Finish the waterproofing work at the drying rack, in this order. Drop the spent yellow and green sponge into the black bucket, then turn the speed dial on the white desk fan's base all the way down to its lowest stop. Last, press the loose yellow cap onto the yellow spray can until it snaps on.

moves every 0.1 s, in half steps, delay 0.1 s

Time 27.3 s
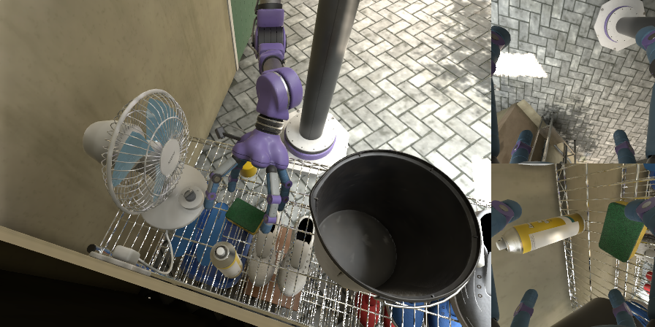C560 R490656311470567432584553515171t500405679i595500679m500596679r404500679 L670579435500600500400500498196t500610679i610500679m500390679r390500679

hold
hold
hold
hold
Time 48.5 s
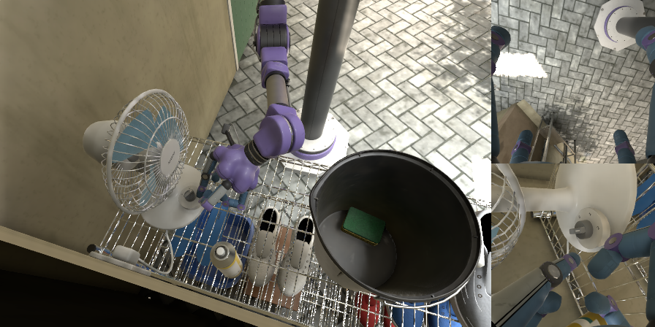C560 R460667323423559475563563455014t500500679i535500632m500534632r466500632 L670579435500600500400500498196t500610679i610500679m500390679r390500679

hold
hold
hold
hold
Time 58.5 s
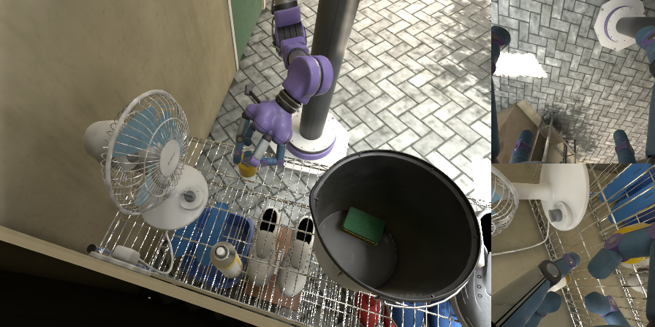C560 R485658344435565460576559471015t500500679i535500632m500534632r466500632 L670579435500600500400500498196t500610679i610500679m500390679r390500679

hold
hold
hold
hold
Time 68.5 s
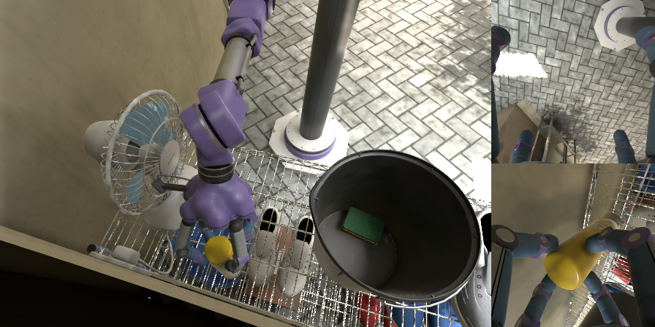C560 R478641281492586450579536549055t500461677i536498676m497535675r462498677 L670579435500600500400500498196t500610679i610500679m500390679r390500679

R498528499
R498518499
R498508499
R500500500
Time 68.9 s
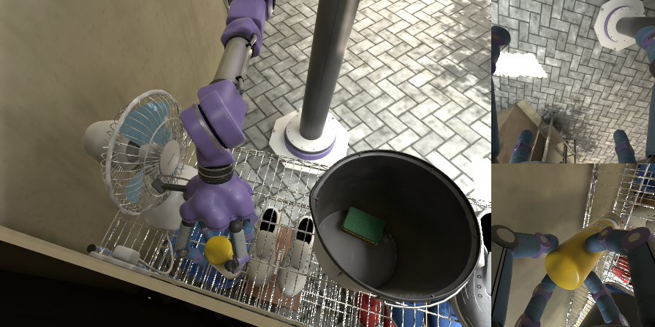C560 R478641281492586450580535549055t500461677i536498676m498535676r462499677 L670579435500600500400500498196t500610679i610500679m500390679r390500679

R500492500
R500488500
R498488499t500513494i477502489m500478490r522499489
hold
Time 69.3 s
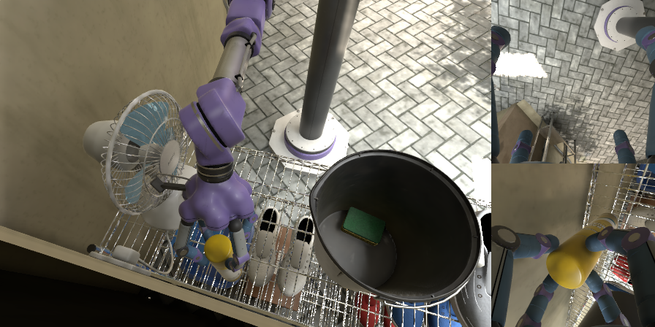C560 R478640281493586450580535549054t500462677i537498677m500536676r463501676 L670579435500600500400500498196t500610679i610500679m500390679r390500679

hold
Rr521498490
Rt500516492i471502485m499473486r526498487
R500504500t500523488i462502478m500464479r536498480
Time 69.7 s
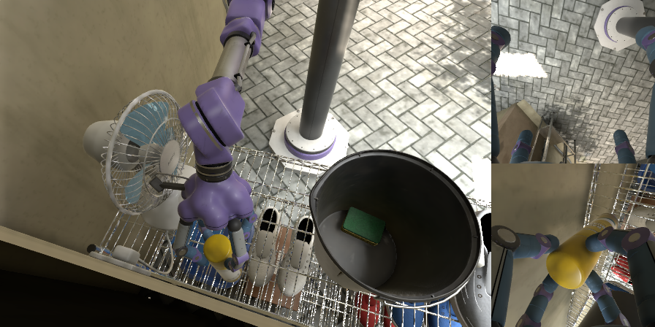C560 R477639281493586450580535549054t500462677i537499677m499536676r463500676 L670579435500600500400500498196t500610679i610500679m500390679r390500679

R500512500t500518491i470502484m500471485r529498486
Rt500506498i490500496m500490496r510499496
Rt500498500i502500500m501501500r499500500
Rt500496500i504500500m501503500r497500500
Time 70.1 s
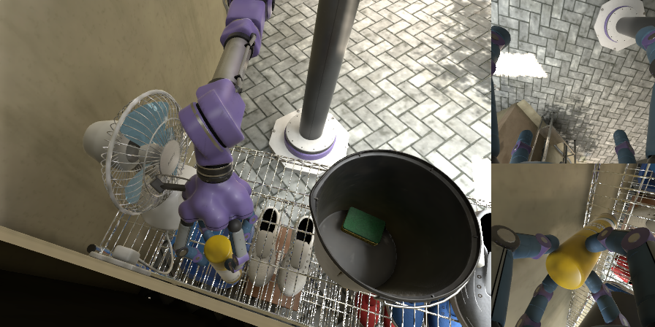C560 R477640281493586450580535549056t500461677i537498677m498536676r462500677 L670579435500600500400500498196t500610679i610500679m500390679r390500679

Rt500495500i505500500m501505500r496500500
R500504500t500490501i512501501m501512501r490500501
Rt500492502i510501502m501512502r489500502
Rr492500502
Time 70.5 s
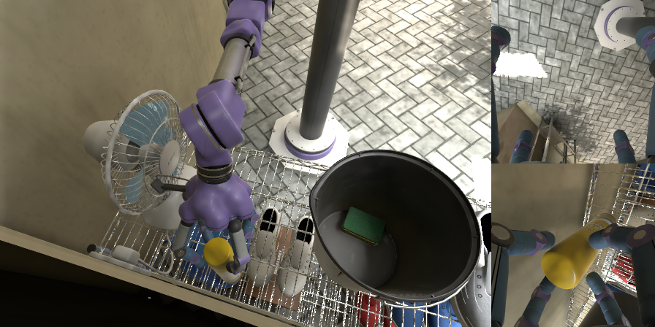C560 R477641281493586450580535549076t500451678i547499678m499546677r452500678 L670579435500600500400500498196t500610679i610500679m500390679r390500679

R500498500t500494501i507501501m501508501r492500501
R500488500
R500476500r496500500
R500460500i502500500r499500500
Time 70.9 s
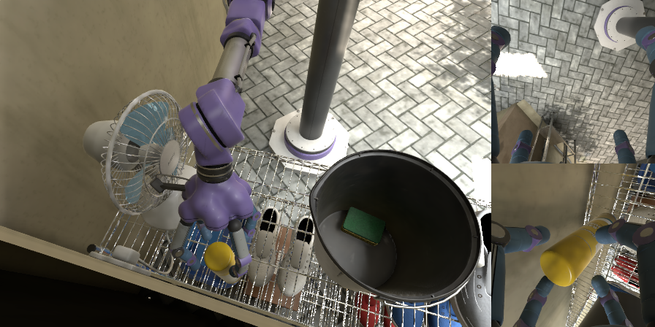C560 R477639281493586450580535549089t500446679i553500679m500554678r445500679 L670579435500600500400500498196t500610679i610500679m500390679r390500679

R502448501
R502434508
R503426517
R503422521
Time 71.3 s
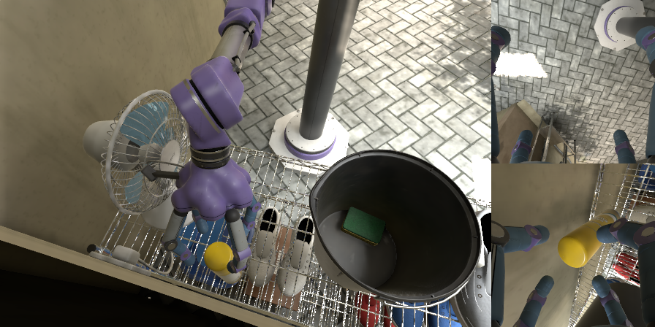C560 R478626283493586450580535549089t500445679i554500679m500554678r445500679 L670579435500600500400500498196t500610679i610500679m500390679r390500679

R503424521
R501440517
R502458511
R501480506
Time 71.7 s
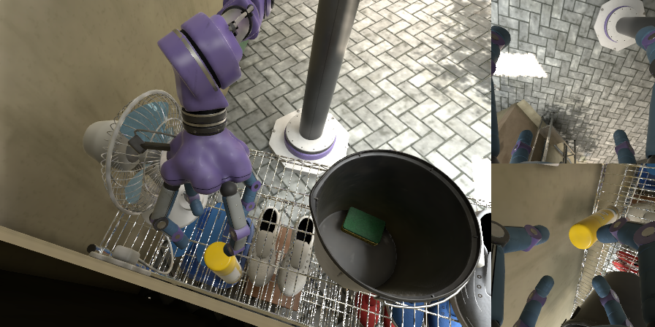C560 R478614286493586450580536549089t500445679i554500679m500554678r445500679 L670579435500600500400500498196t500610679i610500679m500390679r390500679

hold
hold
hold
R500500500
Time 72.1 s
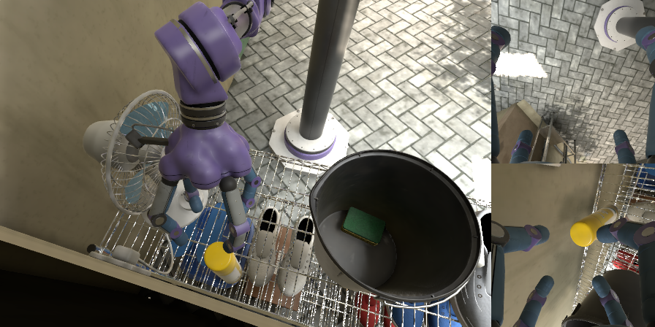C560 R478612287493586450580535549089t500445679i554500679m500554678r445500679 L670579435500600500400500498196t500610679i610500679m500390679r390500679

hold
hold
hold
hold
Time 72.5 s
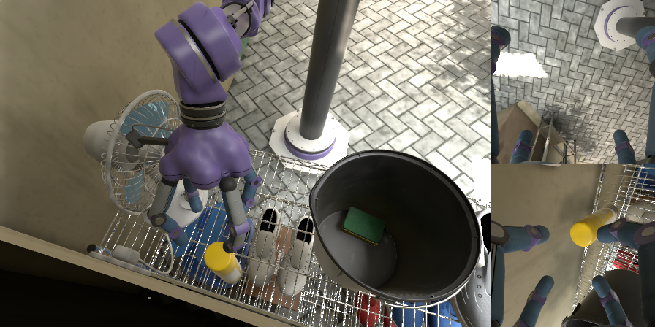C560 R478612287493586450580535549089t500445679i554500679m500554678r445500679 L670579435500600500400500498196t500610679i610500679m500390679r390500679

hold
hold
hold
hold
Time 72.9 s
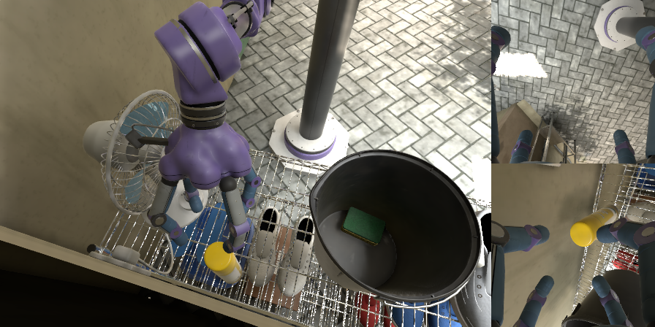C560 R478612287493586450580535549089t500445679i554500679m500554678r445500679 L670579435500600500400500498196t500610679i610500679m500390679r390500679

hold
hold
hold
hold
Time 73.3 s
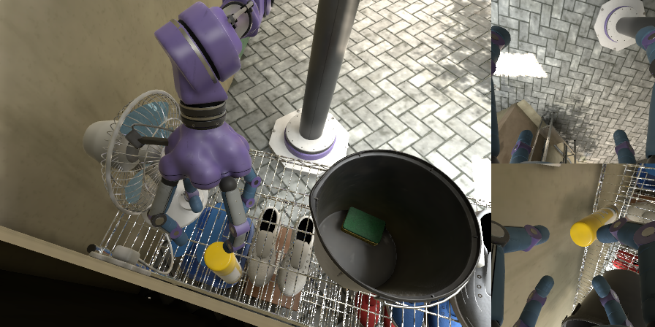C560 R478612287493586450580535549089t500445679i554500679m500554678r445500679 L670579435500600500400500498196t500610679i610500679m500390679r390500679

done
